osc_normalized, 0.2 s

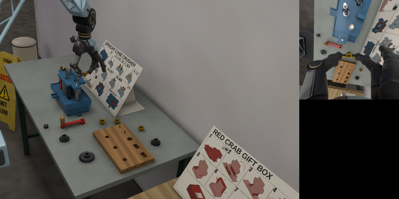R 642 431 253, 0 0 -100, 97 23 0, 36, tips 0 -32 175, 30 96 176, 0 28 177, -30 94 176. Base. Camera 86 -879 973, 51 69 -52, 83 -54 10

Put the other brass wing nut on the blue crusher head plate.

[-0.115, 0.107, -0.140, -0.011, -0.003, 0.064, 0.72, 0.000, 0.000, 0.000, 0.000, 0.000, 0.000, 0.000, 0.000, 0.000, 0.000, 0.000, 0.000, 0.000, 0.000, 0.000]
